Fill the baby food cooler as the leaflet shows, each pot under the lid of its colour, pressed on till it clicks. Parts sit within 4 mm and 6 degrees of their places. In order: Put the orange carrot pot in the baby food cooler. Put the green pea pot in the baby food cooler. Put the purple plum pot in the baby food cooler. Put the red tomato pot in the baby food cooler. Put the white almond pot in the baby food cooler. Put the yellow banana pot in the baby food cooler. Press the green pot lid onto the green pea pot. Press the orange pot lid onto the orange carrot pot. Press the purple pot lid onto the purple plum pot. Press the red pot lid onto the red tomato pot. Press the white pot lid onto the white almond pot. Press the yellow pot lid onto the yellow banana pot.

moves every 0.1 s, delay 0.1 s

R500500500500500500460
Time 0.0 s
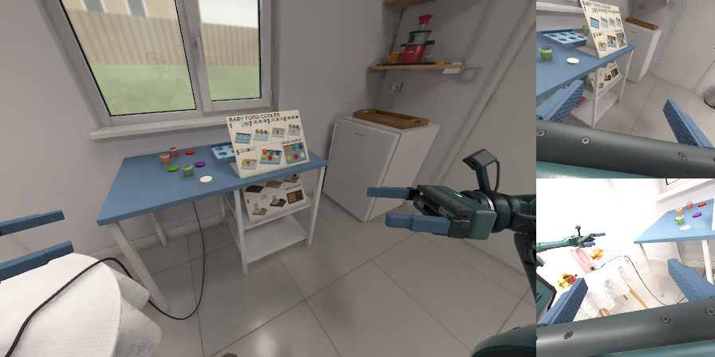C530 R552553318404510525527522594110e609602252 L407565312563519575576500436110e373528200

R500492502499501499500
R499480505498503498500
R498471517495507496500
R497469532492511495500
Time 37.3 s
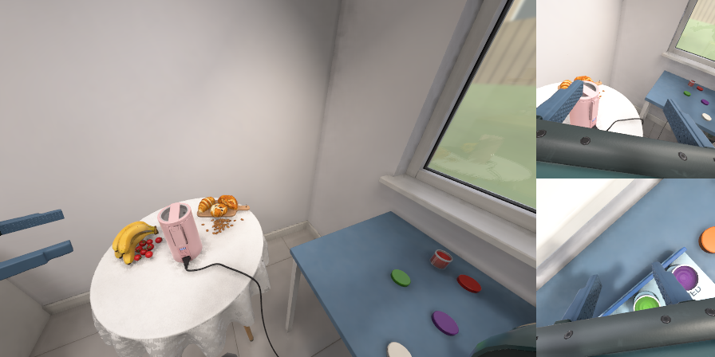C530 R697627276549587497494500400070e630519258 L407565312563519575576500436110e373528200

R493501552500481500500
R489503552500482501500e504513499
R484504552500482501500
R480504552501482500500
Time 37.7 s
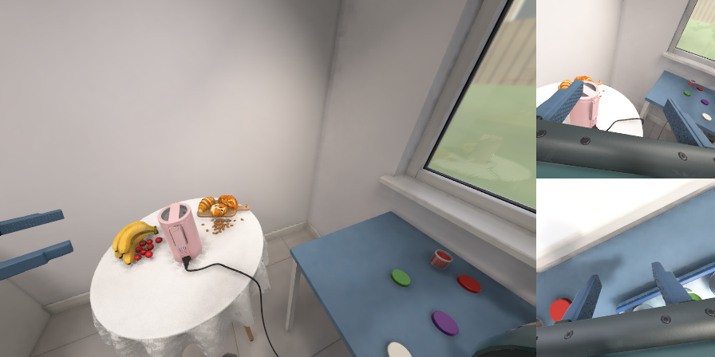C530 R694628298547588510521500402070e631523258 L407565312563519575576500436110e373528200

R477505551501482500500
R475505550501483500500
R473506548500484500500
R471506548500484501500
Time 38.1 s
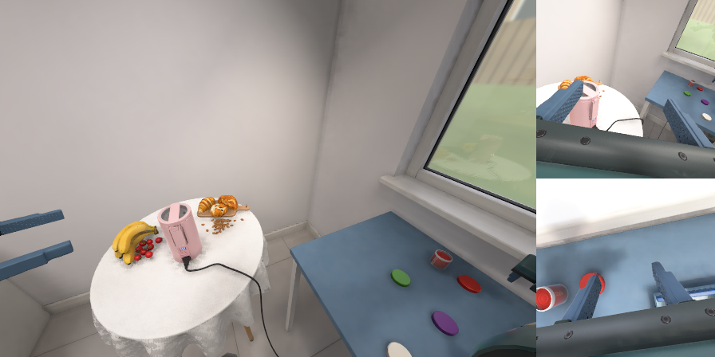C530 R683630319543588522545500411070e632530259 L407565312563519575576500436110e373528200

R469505547500484501500
R469505546501485500500
R469504546501486500500
R471504546501487500500
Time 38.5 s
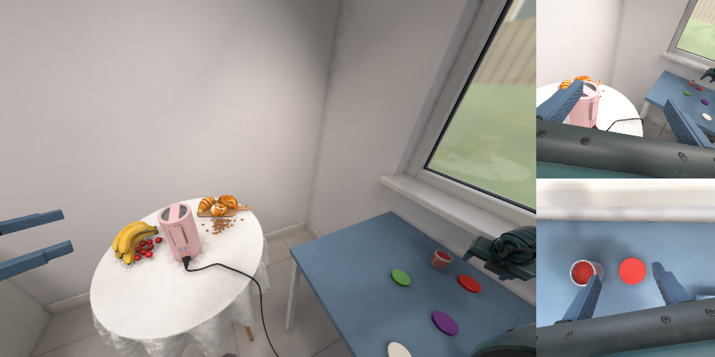C530 R670633339537588530564500423070e633541262 L407565312563519575576500436110e373528200

R478502539500490500500
R485501530500493500500
R492500516
R497500506501499500500
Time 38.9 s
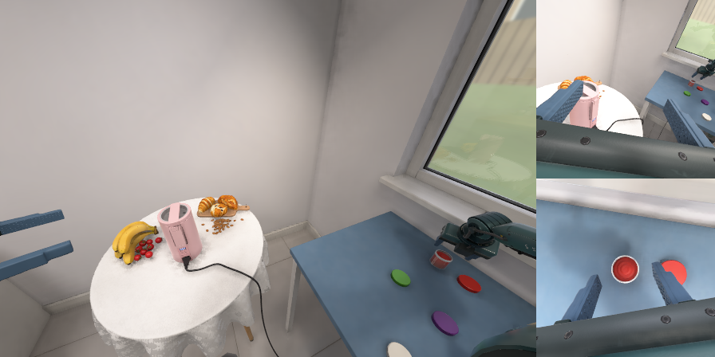C530 R662633354532588535574500432070e631556266 L407565312563519575576500436110e373528200

hold
hold
R503507501
R505514502
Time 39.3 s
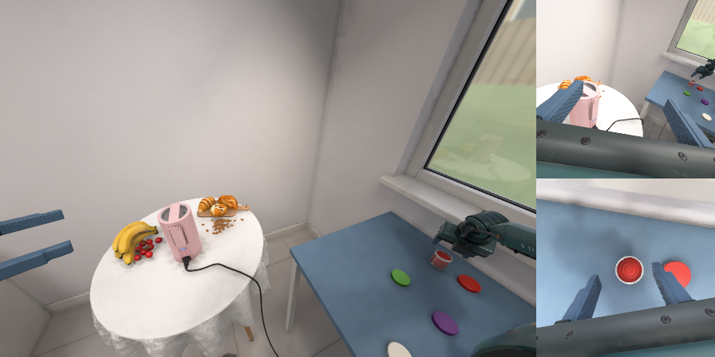C530 R662634355532588535574500432070e631557267 L407565312563519575576500436110e373528200

R505521504500499501500
R505524504
R503523503
R502519501500500499460
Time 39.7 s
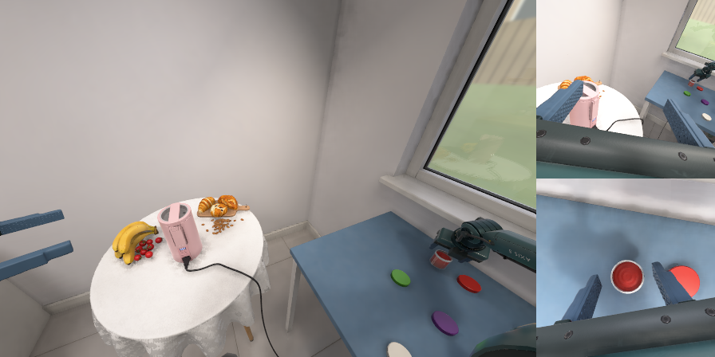C530 R664643356531588535574501433070e628564270 L407565312563519575576500436110e373528200

R501511500500500499460
R500505500500500500460
R500501500500500500460
R500501500500500500460
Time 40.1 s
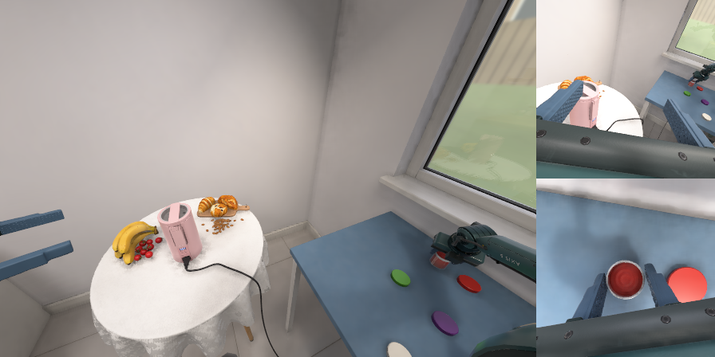C530 R664647356531588535575500433048e626568271 L407565312563519575576500436110e373528200

R500501500500500500490
R500501500500500500490
R500501500500500500490
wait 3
R500491500500501500500
R500480499500503500500
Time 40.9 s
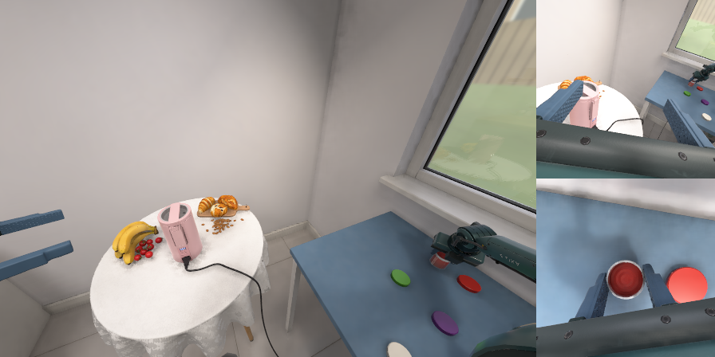C530 R664647356531588535575500433047e626568271 L407565312563519575576500436110e373528200

R501471494500508500500
R501469488500514500500
R501472482500518500500
R500478478500518500500
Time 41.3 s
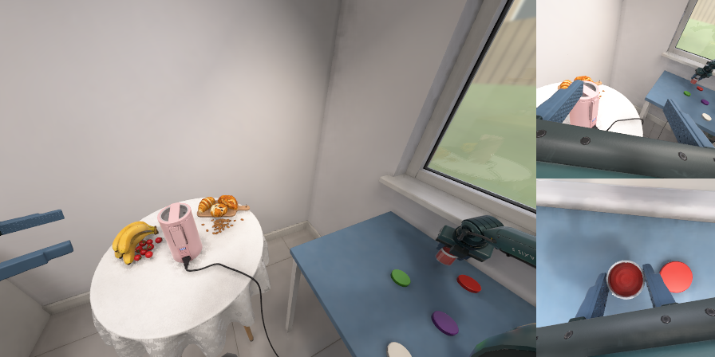C530 R664637354535588532566500425047e630560268 L407565312563519575576500436110e373528200

R500483475499518500500
R499485472499518500500
R498488471500519500500
R498490470500519500500
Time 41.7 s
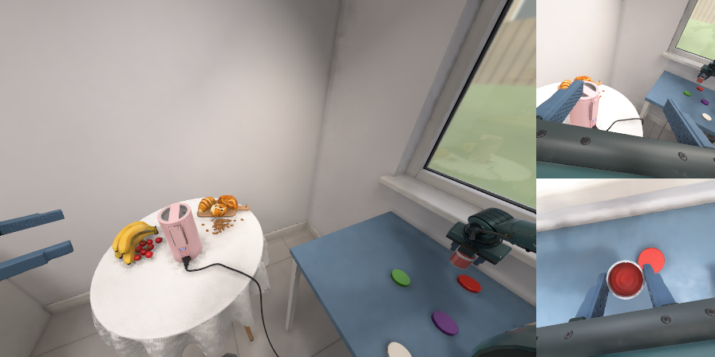C530 R664629343543588521544500410047e632549264 L407565312563519575576500436110e373528200

R498492469499518501500
R497493469499518501500
R497494467499519500500
R496495466500519500500
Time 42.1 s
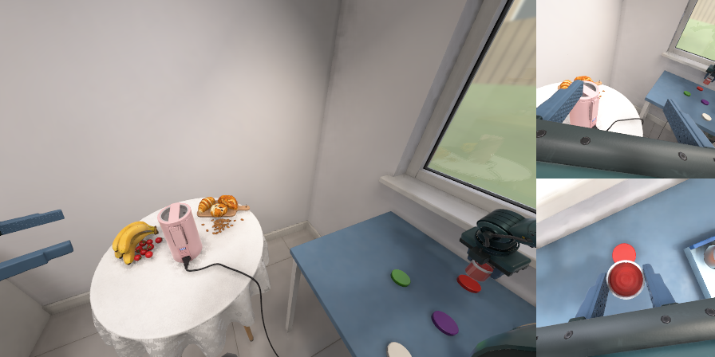C530 R663625331546588509518500402047e633538261 L407565312563519575576500436110e373528200

R496496466500518500500
R496497466499518500500
R495498465499518500500e498485494
R494499464499519500500e498485492
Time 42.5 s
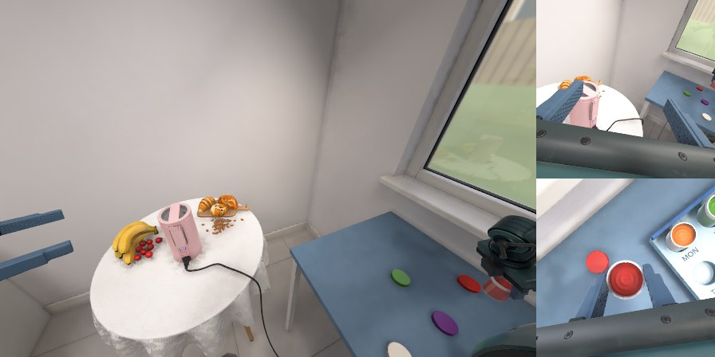C530 R661623316547588496491501400047e632529259 L407565312563519575576500436110e373528200

R494499464500519500500e498487493
R494500464500518500500e497486494
R493501464500518500500
R493502463499518500500
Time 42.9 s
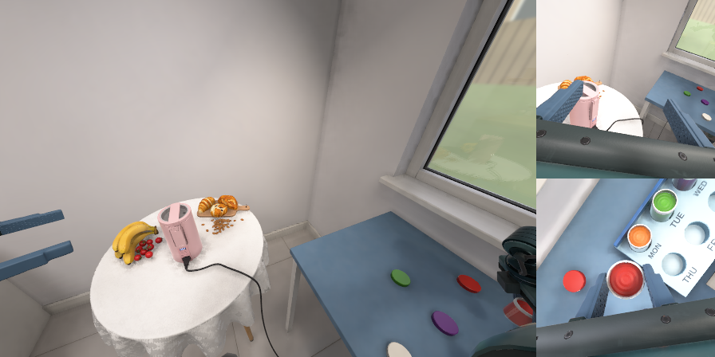C530 R659623301544588484465501406047e631523256 L407565312563519575576500436110e373528200

R493502463499518500500
R492503462499518500500
R491505461500519500500
R492506462500518500500
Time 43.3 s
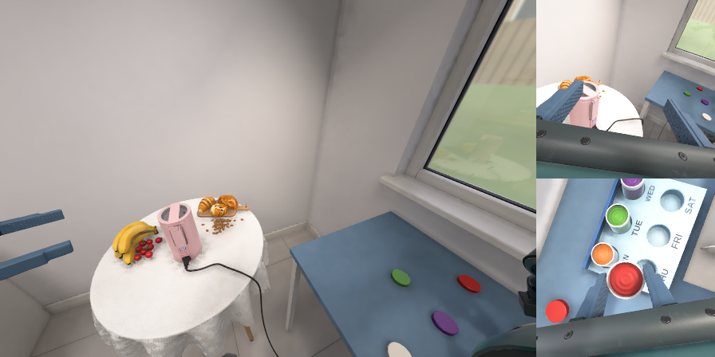C530 R656624285539588472441500419047e630517254 L407565312563519575576500436110e373528200

R493506468500514500500
R495505475499511500500
R497503486
R499501496500502501500
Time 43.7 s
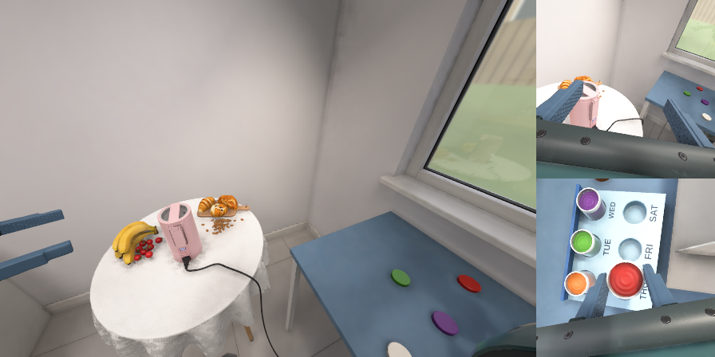C530 R653627271532588465425501434047e629514252 L407565312563519575576500436110e373528200

R500500500
R501500500500500500500
R501501499
R506504493
